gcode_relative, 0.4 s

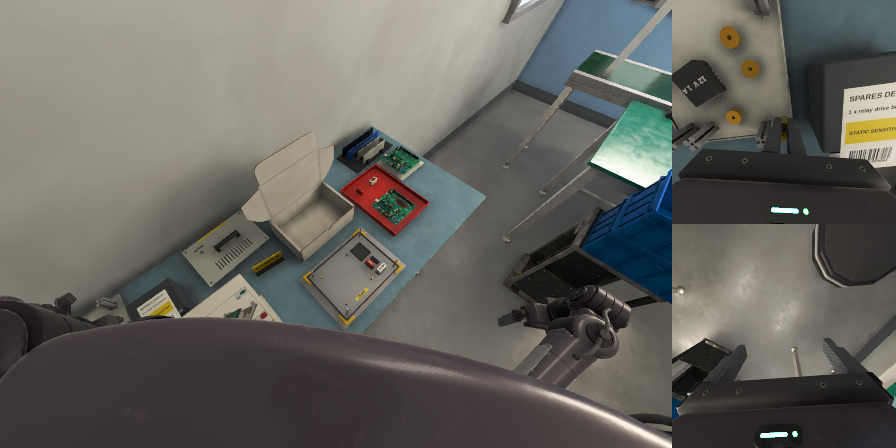R 317 -467 49, 0 0 -100, 0 100 0, 110. L 95 562 55, 0 1 -100, 65 -76 -1, 7. Base. Head 10 58. Camera 120 14 741, 52 9 -85, 17 -99 0

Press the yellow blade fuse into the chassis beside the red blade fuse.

T1 G91 G1 X-0.5 Y-0.2 Z0.1
T2 G91 G1 X27.8 Y-9.0 Z77.8 A0.0 B0.0 C0.0 S0.5
